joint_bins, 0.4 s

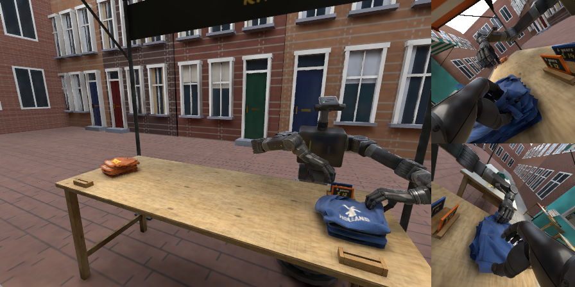R joints 97 30 -71 79 108 -64 -31, 583 -30 167, 5 20 -98, 24 95 21, 60, tips 15 10 125, 21 85 126, 4 84 125, -12 85 121, -28 87 109. L joints 85 33 -64 44 135 -87 -85, 612 176 83, -3 -49 -87, 6 87 -49, 25, tips 15 -25 125, 21 -65 126, 4 -65 125, -12 -65 122, -28 -68 109. Torso joints 183. Base. Camera 1588 -155 545, -90 -38 -22, -39 92 0

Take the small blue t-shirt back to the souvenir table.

128 128 128 128 128 128 128 159 128 128 128 128 128 128 128 128 128 128 128 128 128 128 128 129 129 127 133 125 131 132 33 128 126 128 128 131 127 128 130 128 128 132 128 128 133 128 128 128 128 128
